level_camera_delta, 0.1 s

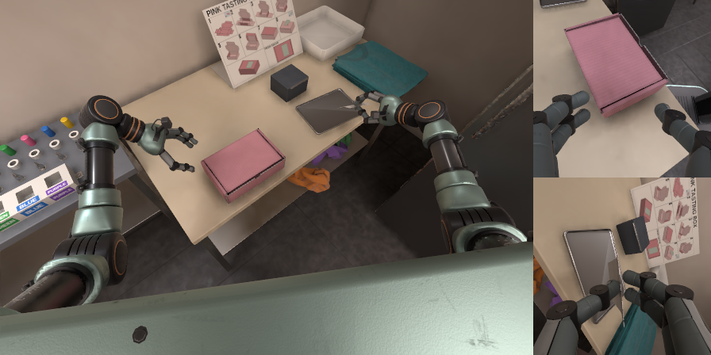R 310 585 604, -50 50 71, -10 -85 52, 2, tips 0 -10 145, 12 9 146, -12 10 147. L -225 588 405, 64 76 7, 13 -2 -99, 74, tips 0 46 146, 12 -45 146, -12 -45 147. Base. Camera 747, 0 87 49, 100 0 0

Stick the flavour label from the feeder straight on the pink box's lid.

R500500500500500500499t500500500i500499500m500499500 L501499500500500500501t500500500i500500500m500500500 B500509490
